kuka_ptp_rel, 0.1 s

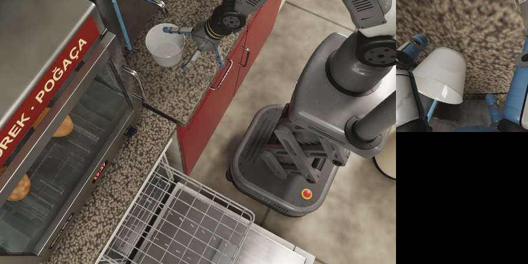R joints -15 33 120 -1 0 -83, 437 111 971, 43 11 -90, -16 99 5, 113, tips 0 -63 123, 96 0 109, 0 63 123, -96 0 109. Torso joints 322. Camera 151 589 1862, 16 -28 -95, -87 -49 0

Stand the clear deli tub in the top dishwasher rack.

PTP_REL {A1 0.04, A2 2.22, A3 -3.02, A4 1.70, A5 0.70, A6 -1.62}
GRIP(113.3)
